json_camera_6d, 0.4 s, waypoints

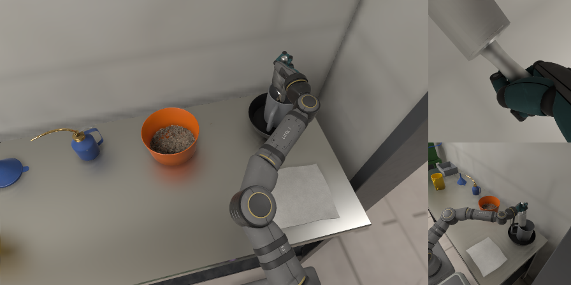R 237 -277 930, 45 -82 35, -88 -35 31, 0, tips 36 68 73, 18 34 55, 5 32 52. Camera 963, 0 -54 -84
{"arm": {"position": [0.237, -0.277, 0.930], "rotation": [0.131, 0.446, 0.885, -0.884, -0.352, 0.308], "gripper": 0.000, "thumb": [0.036, 0.068, 0.073], "index": [0.018, 0.034, 0.055], "middle": [0.005, 0.032, 0.052]}}

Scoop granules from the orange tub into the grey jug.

{"arm": {"position": [0.188, -0.281, 0.951], "rotation": [0.398, 0.461, 0.793, -0.855, -0.127, 0.502], "gripper": 0.000, "thumb": [0.035, 0.070, 0.071], "index": [0.019, 0.035, 0.051], "middle": [0.006, 0.033, 0.051]}}
